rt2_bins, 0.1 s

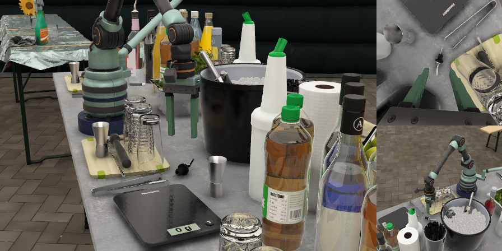R 414 -139 110, 4 -1 -100, -96 -26 -3, 48. Camera 1116 -1037 497, -58 76 -31, 79 61 1

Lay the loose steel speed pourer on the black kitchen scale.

0 128 129 122 128 128 128 105
